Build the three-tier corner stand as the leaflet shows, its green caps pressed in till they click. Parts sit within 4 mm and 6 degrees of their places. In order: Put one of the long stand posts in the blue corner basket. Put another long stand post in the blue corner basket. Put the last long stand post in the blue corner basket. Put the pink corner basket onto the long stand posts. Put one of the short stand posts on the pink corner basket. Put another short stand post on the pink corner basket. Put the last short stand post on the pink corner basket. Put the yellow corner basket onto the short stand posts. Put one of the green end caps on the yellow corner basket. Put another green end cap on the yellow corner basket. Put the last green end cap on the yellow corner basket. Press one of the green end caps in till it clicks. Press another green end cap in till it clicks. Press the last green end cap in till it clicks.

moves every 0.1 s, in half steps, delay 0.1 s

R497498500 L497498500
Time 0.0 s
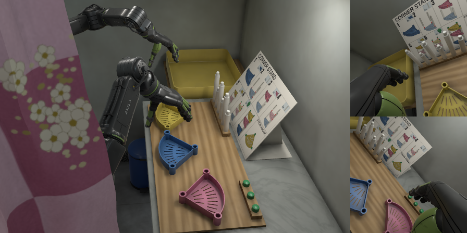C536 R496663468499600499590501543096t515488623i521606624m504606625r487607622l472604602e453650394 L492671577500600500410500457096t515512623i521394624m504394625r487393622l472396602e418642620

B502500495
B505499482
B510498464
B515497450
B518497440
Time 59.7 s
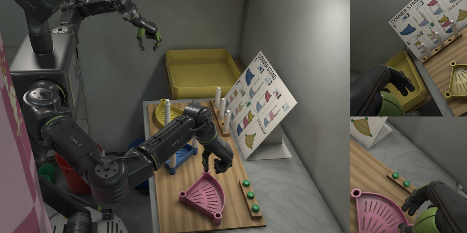C536 R532698454479598498597521512020t515529625i524564625m506565626r490540566l479539559e463655398 L476669606500600499401500489035t515478624i524428626m506428625r490460566l478461559e390644644

hold
hold
hold
hold
hold
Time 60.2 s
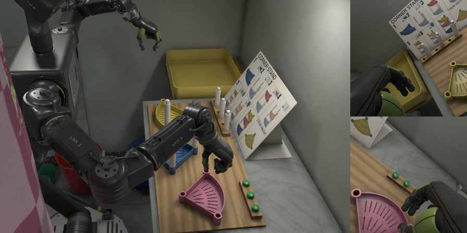C536 R532698453479598498597521512020t515529625i524564625m506565626r490540566l479539559e463655398 L476669606500600499401500489035t515478624i524428626m506428625r490460566l478461559e390644644

hold
R500500500t500499500i500501500m500501500
R507508504
R516520507t500499500i500501500
R527538512
R537552513
R541558514
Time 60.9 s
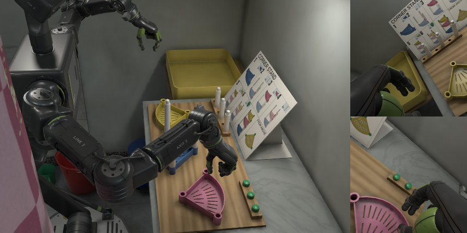C536 R537705456479598498597521512022t515528625i524565625m506566626r490540566l479539559e466657401 L475669606500600500401500489035t515478624i524428626m506428625r490460566l478461559e390644644

R540558513
R527548509
R513538504
R503520500
hold
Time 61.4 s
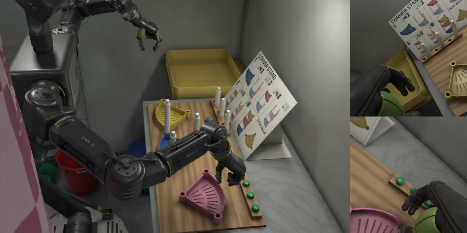C536 R544718458479598498597521512022t515528625i524566625m506566626r490540566l479539559e470663408 L476669606500600499401500489035t515478624i524428626m506428625r490460566l478461559e390644644

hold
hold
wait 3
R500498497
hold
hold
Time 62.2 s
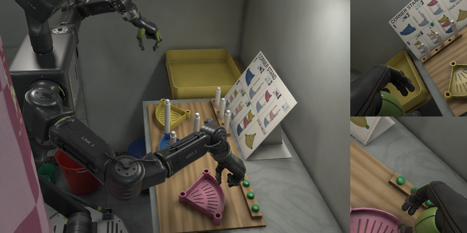C536 R544719458479598498597521512022t515528625i524566625m506566626r490540566l479539559e470664409 L476669606500600499401500489035t515478624i524428626m506428625r490460566l478461559e390644644

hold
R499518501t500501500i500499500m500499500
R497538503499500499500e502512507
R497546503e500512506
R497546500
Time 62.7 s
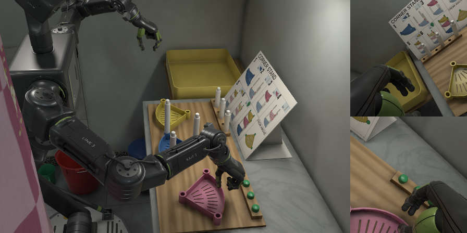C536 R544724459480598497597521512021t515529625i524565625m506565626r490540566l479539559e470665409 L476669606500600499401500489035t515478624i524428626m506428625r490460566l478461559e390644644

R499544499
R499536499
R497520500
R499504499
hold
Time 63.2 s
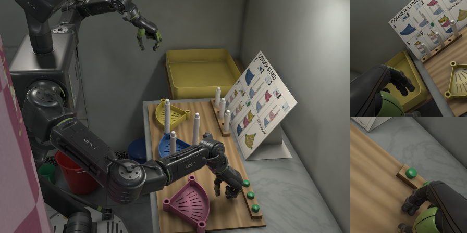C536 R545733459480598497597521512020t515529625i524565625m506565626r490540566l479539559e470669411 L476669606500600499401500489035t515478624i524428626m506428625r490460566l478461559e390644644

hold
R499474499t500499500i500501500m500501500
R497450497
R494440495
R488446492
R475460485
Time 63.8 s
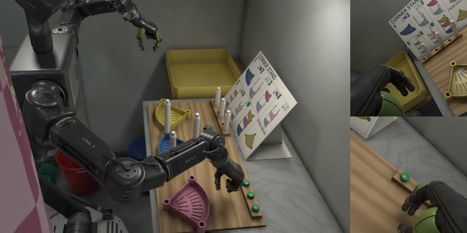C536 R544724458480598497597520512022t515528625i524566625m506566626r490540566l479539559e470666409 L476669606500600499401500489035t515478624i524428626m506428625r490460566l478461559e390644644

R462470476501502501500
R448478470
R445482471
R458496480
R478506491
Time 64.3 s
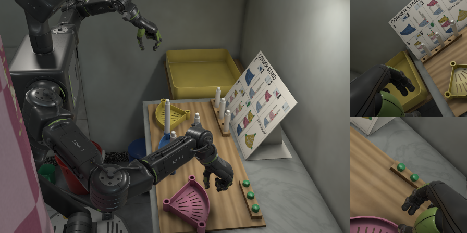C536 R533717452480598498597521511022t515528625i524566625m506566626r490540566l479539559e462663399 L475669606500600499401500489035t515478624i524428626m506428625r490460566l478461559e390644644

R491508497e496496496
hold
hold
hold
R498516496t500502500i500499500m500499500
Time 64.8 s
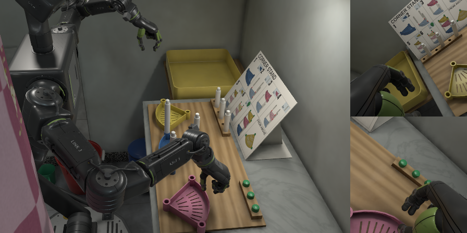C536 R531719451479598498597521511022t515528625i524566625m506566626r490540566l479539559e461662398 L476669606500600499401500489035t515478624i524428626m506428625r490460566l478461559e390644644

R497536494t500501500
R497546494
R497546497
R497542497
R497536500
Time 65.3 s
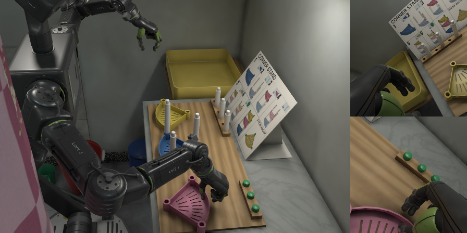C536 R531729450479598498597521511020t515529625i524565625m506565626r490540566l479539559e460665398 L476669606500600500401500489035t515478624i524428626m506428625r490460566l478461559e390644644

R497520500
R499506499
hold
hold
Rt500505500i500495500m500494500
hold
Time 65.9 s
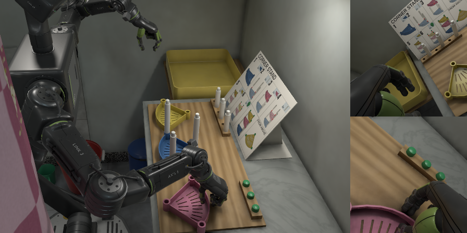C536 R531733450479598498597521511020t515529625i524565625m506565626r490540566l479539559e460667399 L476669606500600499401500489035t515478624i524428626m506428625r490460566l478461559e390644644

Rt500505500i500495500m500494500
Rt500505500i500495500m500494500
Rt500505500i500495500m500494500
Rt500505500i500494500m500494500
Rt500505500i500494500
